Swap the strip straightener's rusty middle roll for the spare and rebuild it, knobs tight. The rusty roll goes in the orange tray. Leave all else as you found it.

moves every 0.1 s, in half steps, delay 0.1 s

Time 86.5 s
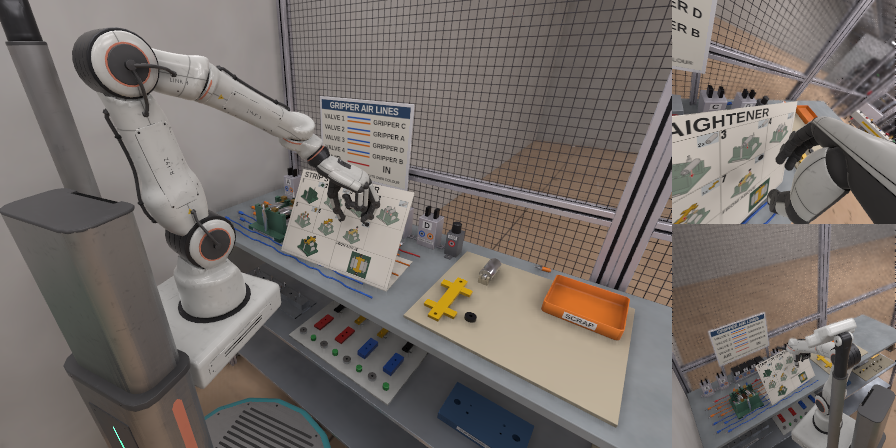C527 R507607477505600504599495491044t521534676i534599678m509600678r486557594l470556585e410503401

R416496573500476506500
R413496570500476506500
R410496567500474506500
R408496563500474506500
R408498560500474506500
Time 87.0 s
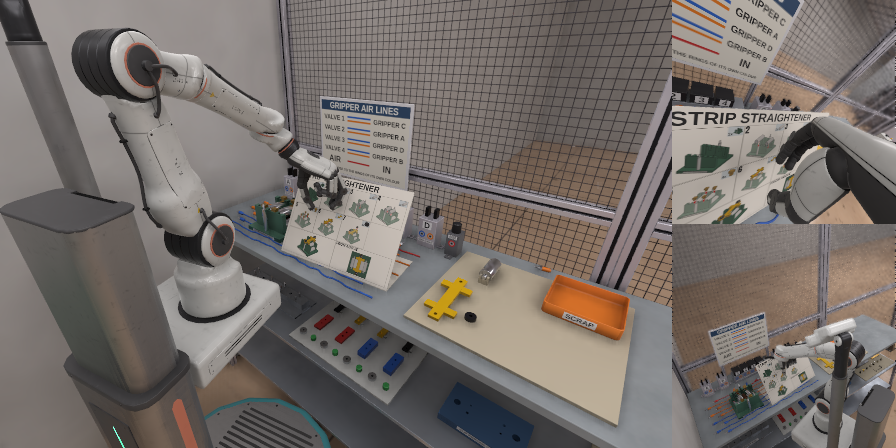C527 R483605496503600503599496513044t521534676i534599678m509600678r486557594l470556585e415503396

R406500559499472504500
R405500558499472504500
R406502559500472506500
R409506562500472506500
R414510568499470504500
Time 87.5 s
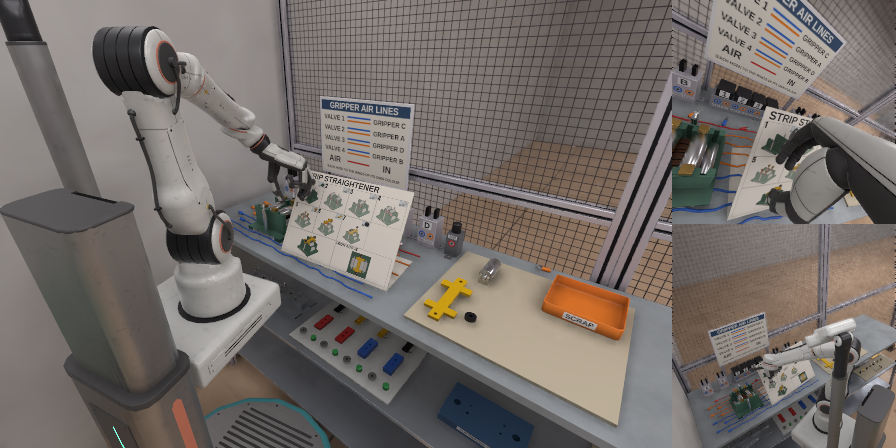C527 R457605512502600502593497538044t521534676i534599678m509600678r486557594l470556585e421502398

R419514575499470504500
R426518579499472504500
R435520578500474503500
R449518567502478504500
R465514549502484504500
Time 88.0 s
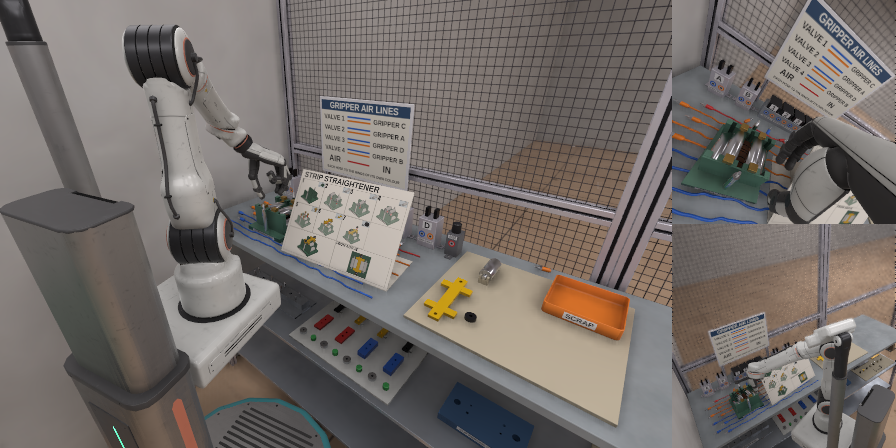C527 R437610533501600500580499560044t521534676i534599678m509600678r486557594l470556585e422501415

R483508525503492503500
R495502509
hold
hold
hold
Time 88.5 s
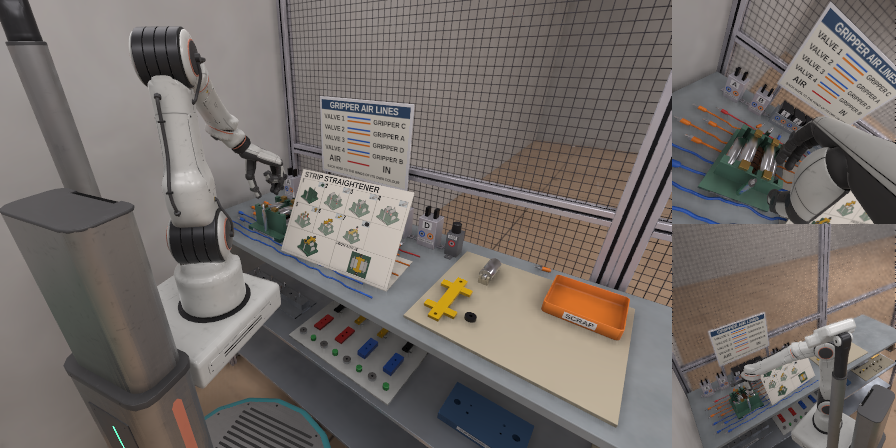C527 R433611538500600501577500564044t521534676i534599678m509600678r486557594l470556585e421501421

hold
R504500498
R505500497
hold
hold
hold
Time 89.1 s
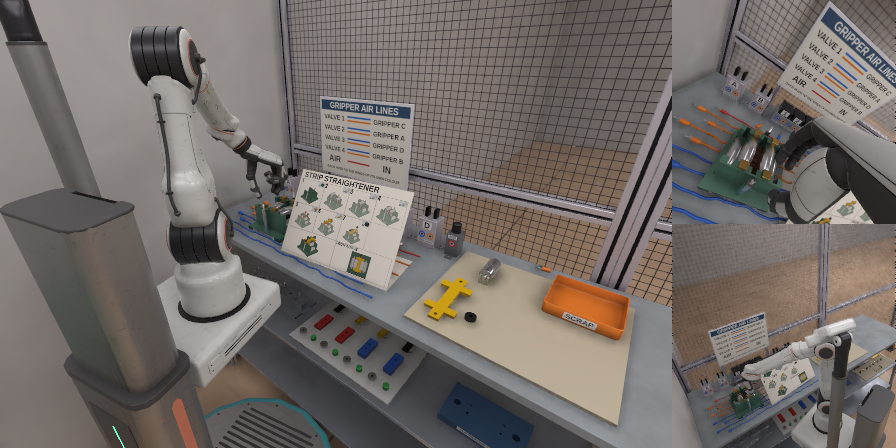C527 R434612538500600501577500564044t521534676i534599678m509600678r486557594l470556585e421501421

Rt500499501i500503501m500499499
Rt500488502i498515503m499487492
Rt500471503i495532503m498473470
Rt500459500i494541499m499465444
Rt500462497i492534496m500477442
Ri492519495m501493465
Rm501498487
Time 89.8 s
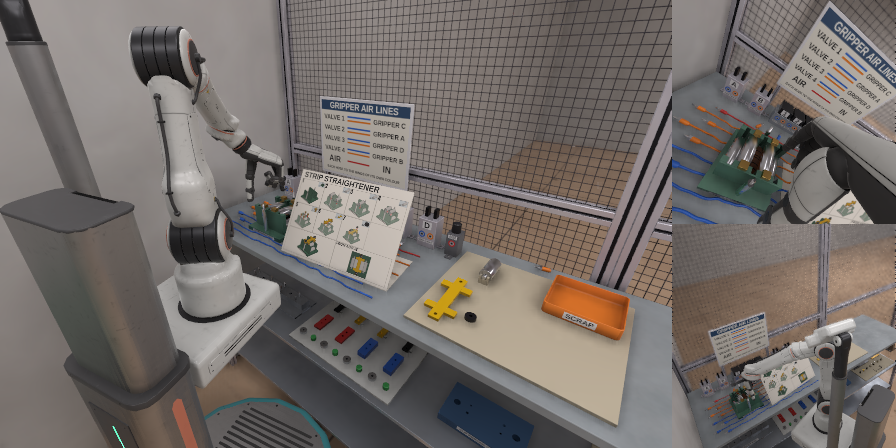C527 R434612538500600501577500564087t521494678i527642679m508563623r486557594l470556585e421501421

Rm501499493
hold
R495502509500496500500t500505501i499494501
R487510531500492500500t500511501i500488501
R478518550500488500500t500513501i500489500
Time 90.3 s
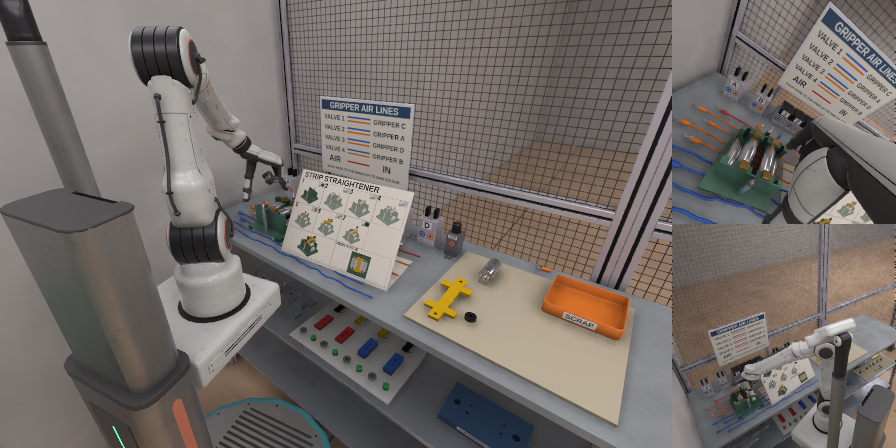C527 R433612539500600501576500565096t521485675i521644678m509562606r486557594l470556585e421501421

R470524562500484500500t500513500i500493499
R474526554500486500500t500512500i500493499
R483530535500490500500t500513500i500488500
R491524516502494501500t500513500i500488500
R496510505t500512500i500488500
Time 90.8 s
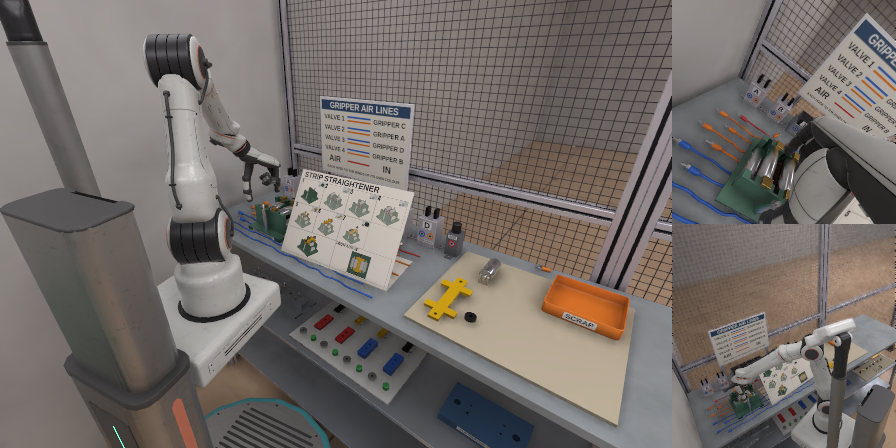C527 R427619553500600499568501573067t521506676i521627678m509562606r486557594l470556585e419504436

Rt500511500i500488500
R503496497t500510500i500488500
Rt500510500i500488500
Rt500509500i500488500
Rt500509500i500488500
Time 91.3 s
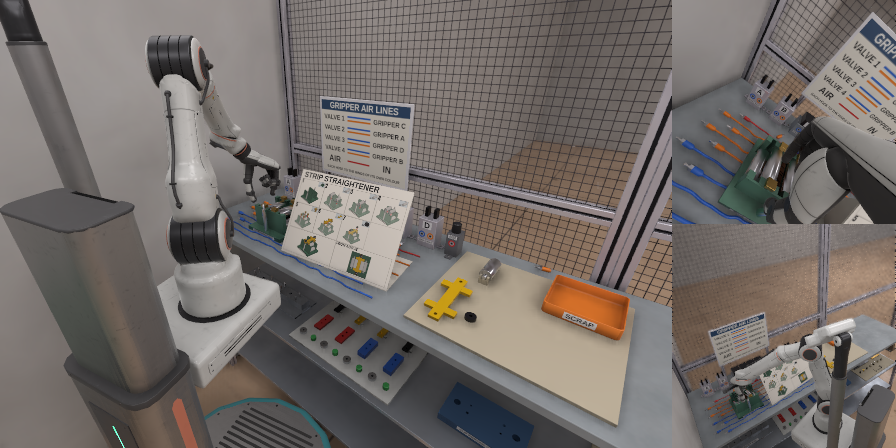C527 R426620554500600500567500574040t521523677i521607678m509562606r486557594l470556585e419504437

Rt500509500i500495500
Rt500504500
Rt500503499i500494499m500500499r500500499l500500499
Rt500501500i500497500m500501500r500501500l501500500
Rt500504500
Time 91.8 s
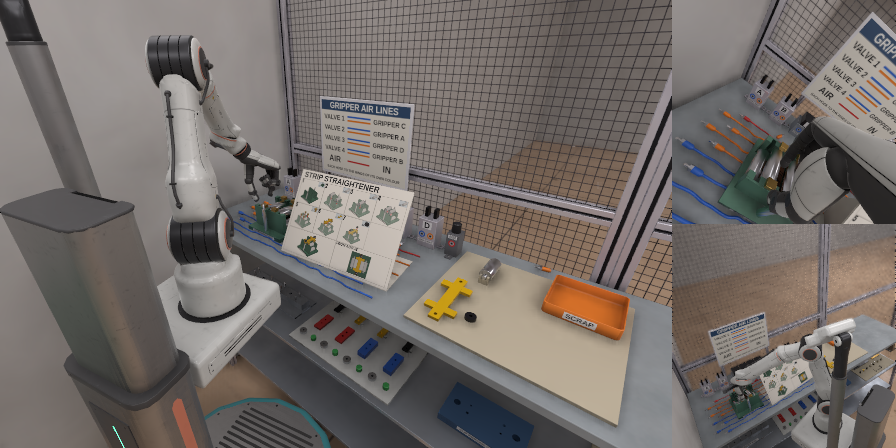C527 R426620554500600500567500574025t521533676i522598678m509561605r486557594l470556585e419504437

Rr500500501
Ri500496499
R500512497i499500500
R500528494
R500538494i500502500
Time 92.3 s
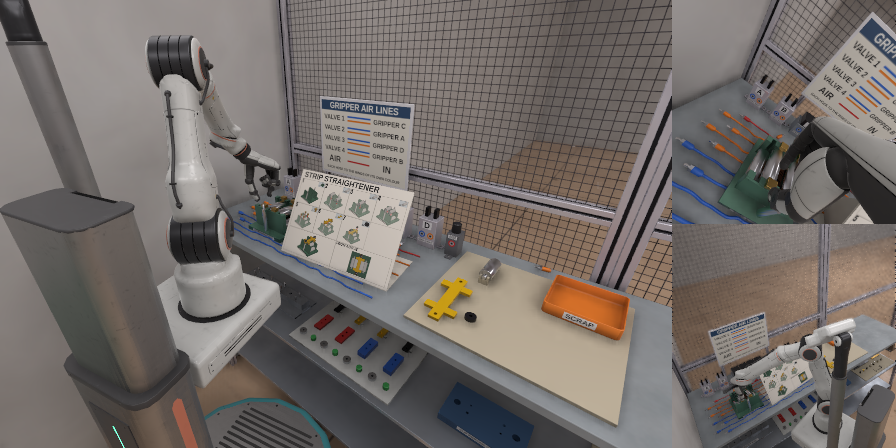C527 R426621554500600500567500574020t521537676i522594678m509562605r486557594l470556585e419504438

R501536496
R501524496
R501508496
R500500497
hold
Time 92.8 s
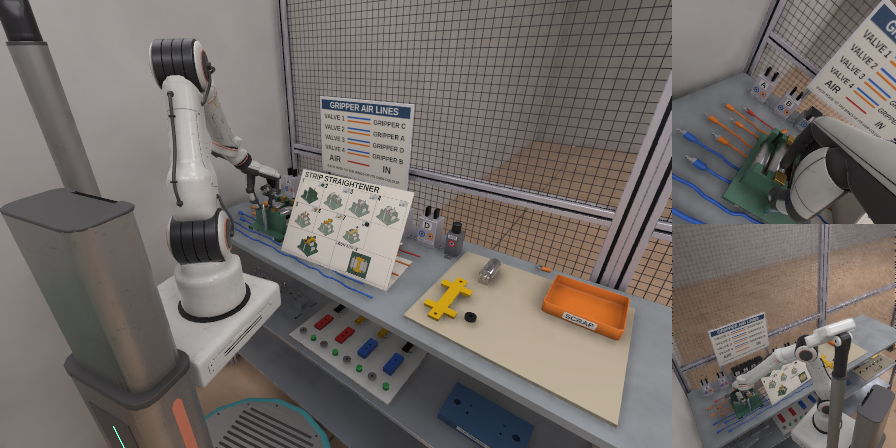C527 R426629553500600500567500574020t521537676i522595678m509562606r486557594l470556585e419505442

hold
Rt500505500i500497500
hold
hold
Rt500504500i500497500
Ri500497500
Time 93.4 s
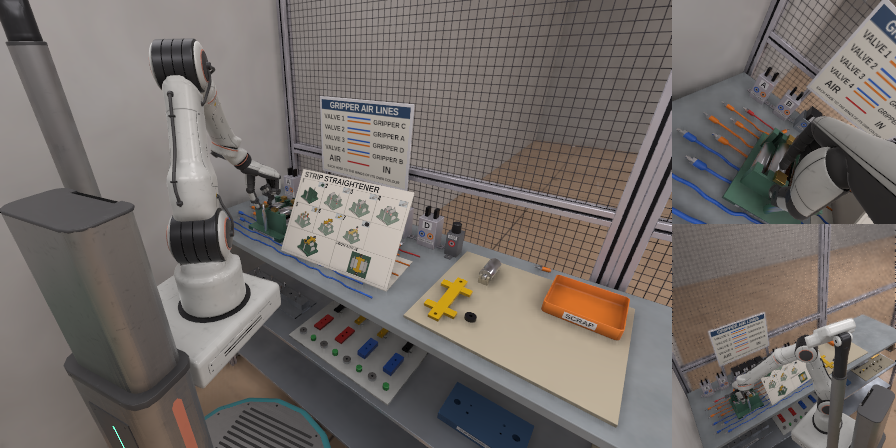C527 R426629553500600500567500574015t522542676i522593678m509562605r486557594l470556585e419505442

Rt500503500i500497500
Rt500503500i500496500
Rt500504500
Ri500496500
Rt500504500i500496500
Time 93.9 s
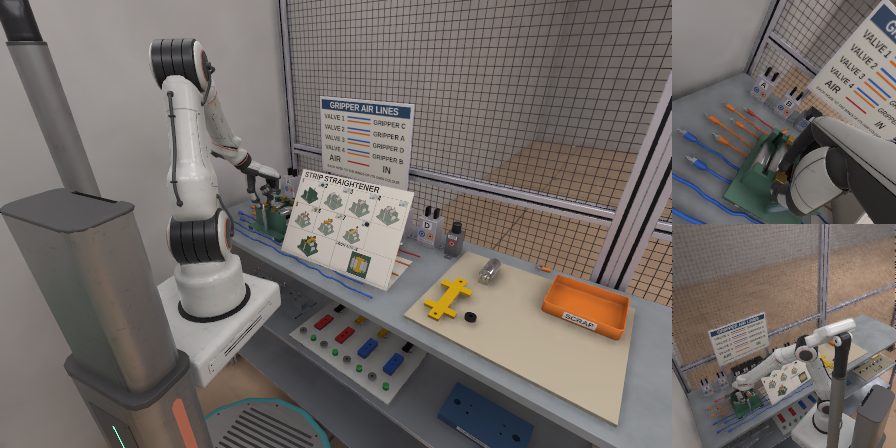C527 R426629553500600500567500574008t522546676i522588678m509562605r486557594l470556585e419505442

Rt500504500i500496500
Rt500501500i500499500
Rt500504499i501496499m500500499r500500499l500500499
Rt501510496i502489496m500499495r500500496l500500496
Rt501517494i502483494l501500496
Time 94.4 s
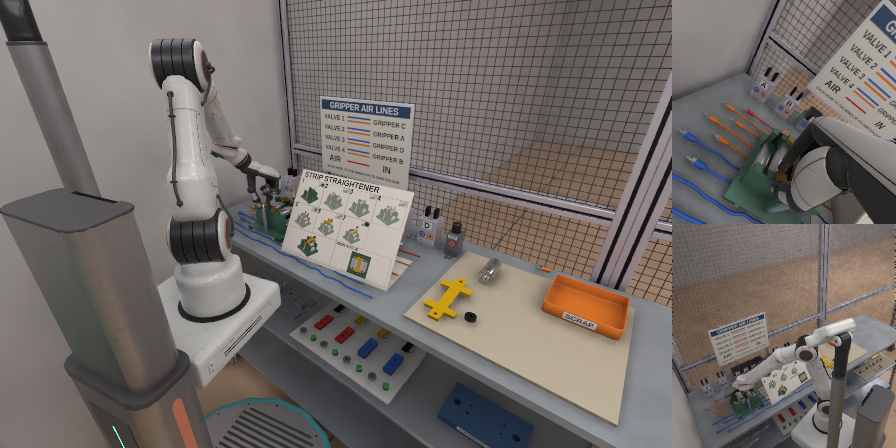C527 R426629553500600500567500574003t522549677i523585678m509562605r486557594l470556584e419505442

Rt501516495m500500495r500500496l501501496
Ri502485495m500500495r500500496l501501496
Rr500500496
Rm500500496r500501496l500501497
Rm500500496r500501496l500501497
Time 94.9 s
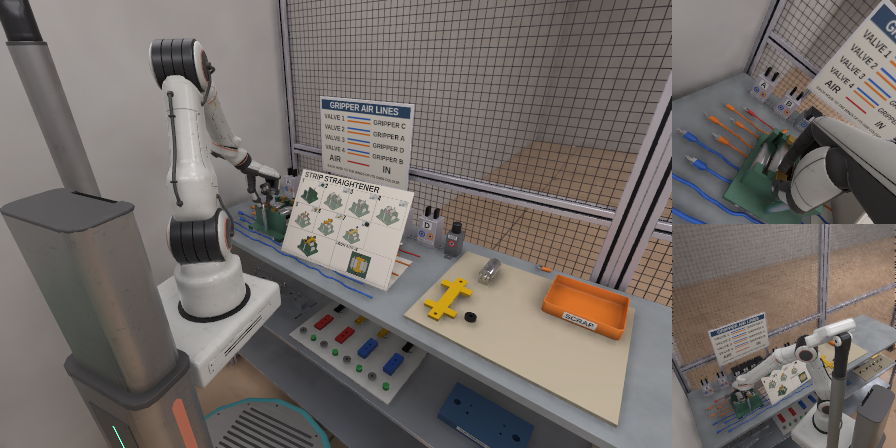C527 R426629553500600500567500574001t522550676i522584677m509562597r486557587l470557578e419505442

hold
R503488497m500500496r500501496l500501497
R503476497m500500496l500501497
R501470498
R500474500m500501497r499502498l500501498
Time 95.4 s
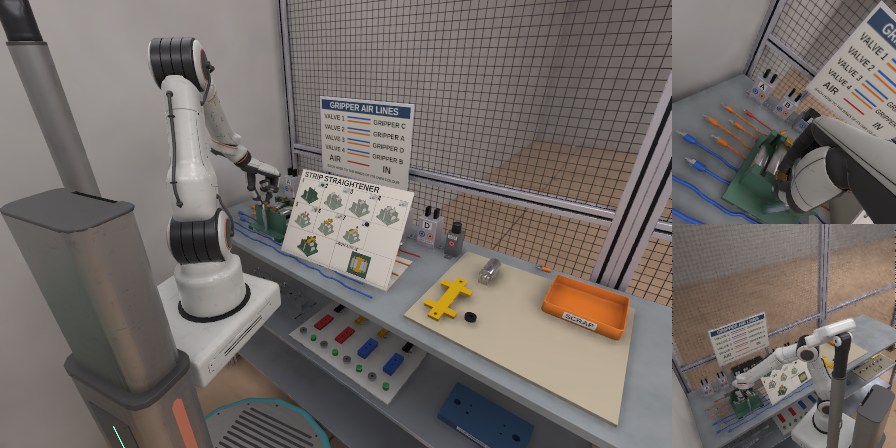C527 R426626553500600500567500574002t522550676i522584677m510562591r486558581l469559573e419505440

R490482512494500492500
R479492527484500481500
R473500535480500477500r500502499
R472506532480500480500
R480510520488498487500
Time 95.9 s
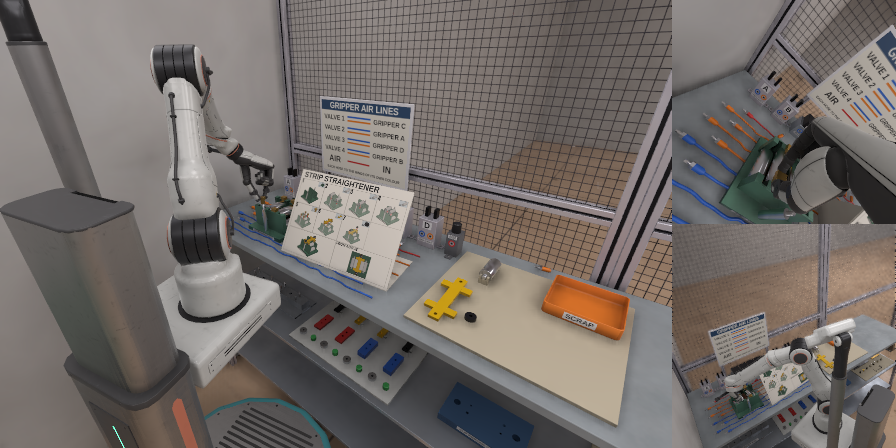C527 R422624558512599489568500574002t522550676i522584677m510563589r486561580l469559572e415508448

R495512506
R501508498
R498502499
R496498502
R496498502502500501500
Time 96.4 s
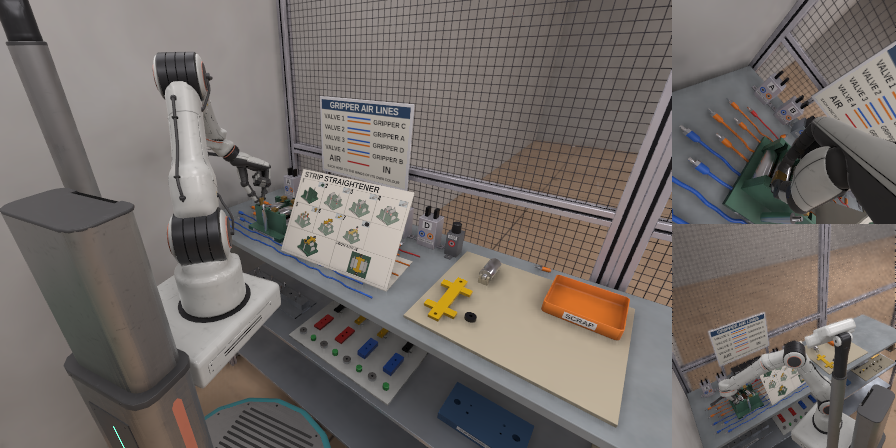C527 R420626560517597485567500574002t522550676i522584677m510563589r486561579l469559572e412511454

R500498494508500509500
R506496487517500520500
R510496482523502525500
R509496481525502527500
R507498485518500519500
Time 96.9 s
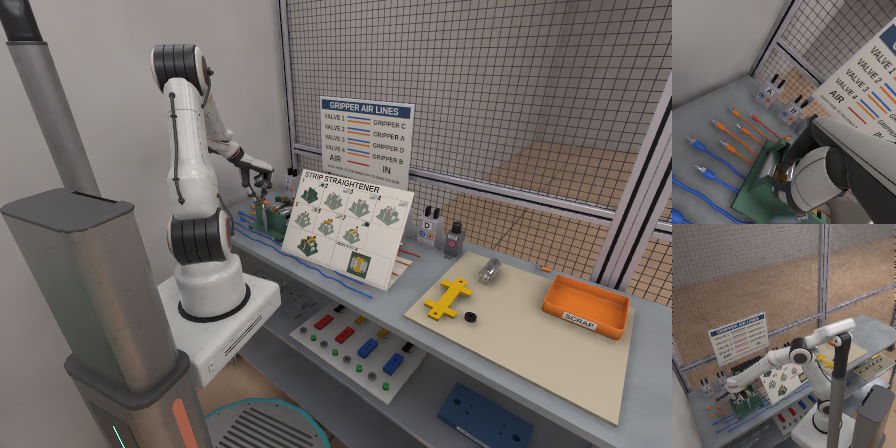C527 R420626559502600498567500574002t521550676i522584677m510563589r486561579l469559572e416508448

R504498490
R501500496497500497500
R498500499492500493500
R498502499494500495500
R501504498
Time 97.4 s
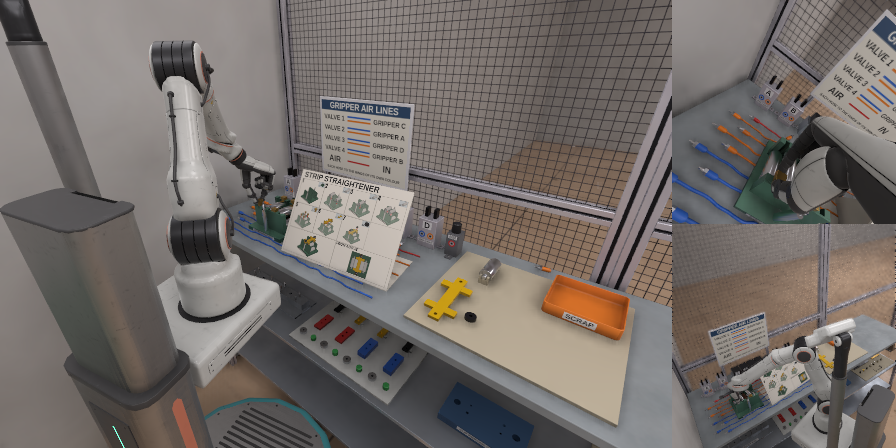C527 R420626558499600500567500574002t521550676i522584677m510563589r486561579l469559572e417506444

hold
hold
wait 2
R503504497
R503508497
R501510498
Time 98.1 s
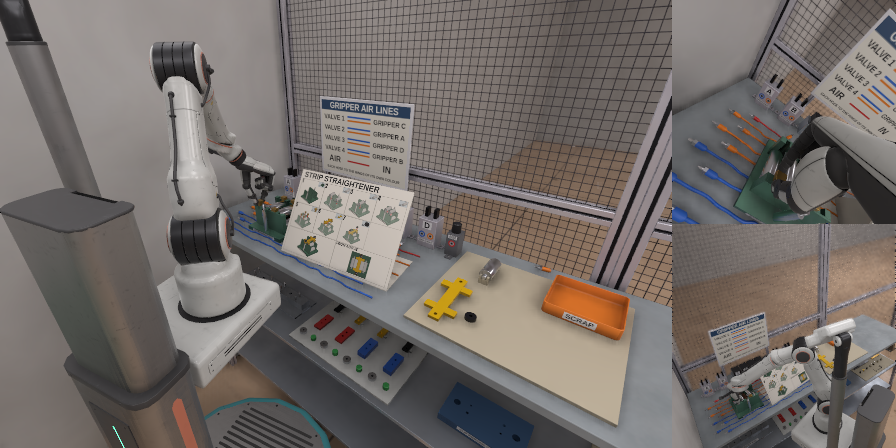C527 R421627558500600500567500574002t521550676i522584677m510563589r486561579l469559572e417507445

R501506498
hold
R503500497
hold
hold
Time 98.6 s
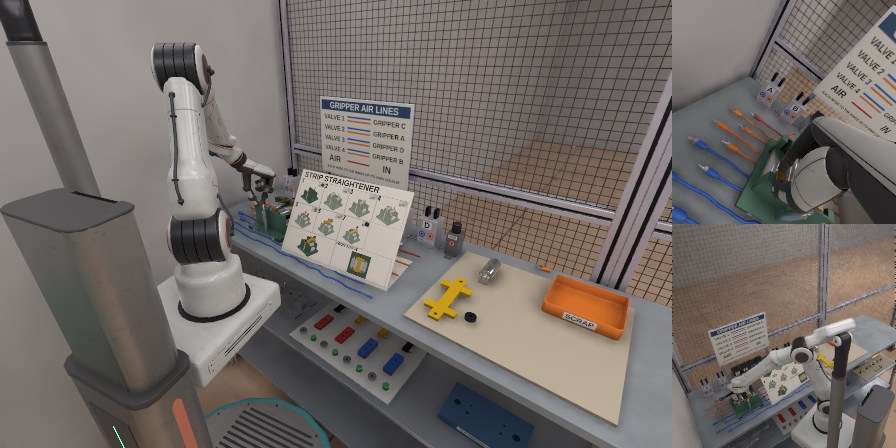C527 R421629558500600500567500574002t521550676i522584677m510563589r486561579l469559572e417507446

Rt502512497i502489497
Rt501504499i501496499
Rt500499500i500501500
Rt500499500
Rt500498500i500502500
Rt500498500i500502500
Rt500493500i499506500m500499502r500499502l500499502
Rt500490500i499509500m500500503
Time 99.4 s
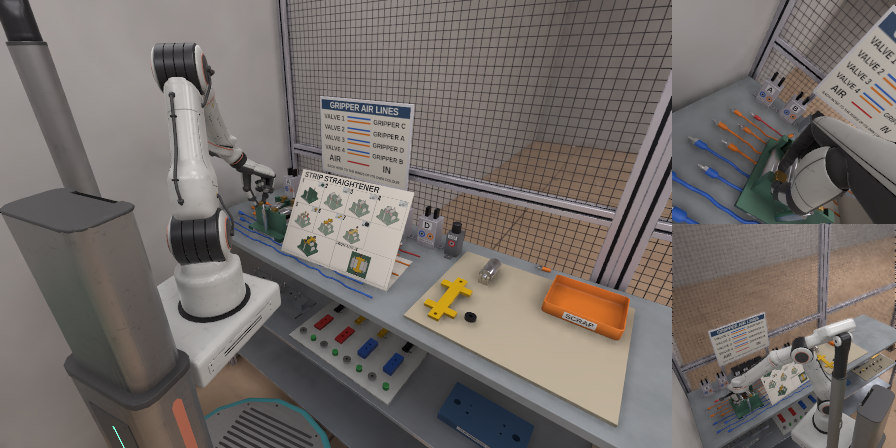C527 R421629558500600500567500574006t521547676i523587678m510563589r486561579l469559572e417507446

Ri499507500m499499510r500497508l501497507
Rm499499507r500498505l501498505
Rm499499510r500496506l501498508
Rm500500508r500499507
Rl501499505
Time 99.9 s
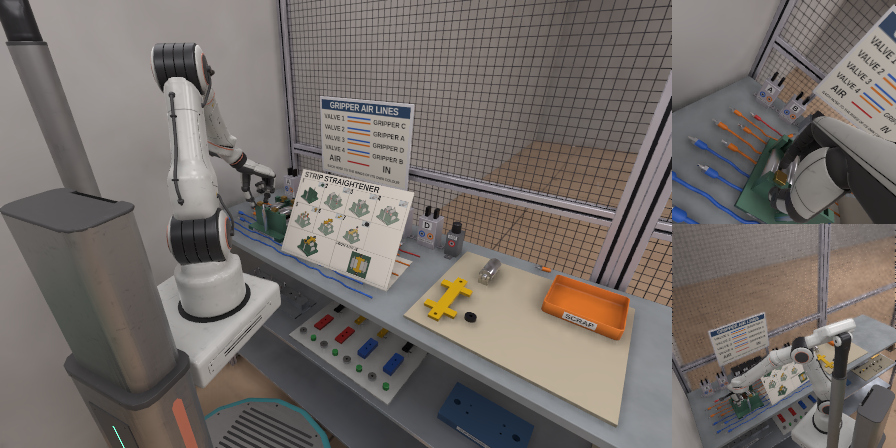C527 R421630558500600500567500574019t521538676i522596678m509561598r486558587l469556579e417507446

Rr500501505
Rl501500502
hold
hold
R506476500
R515460505
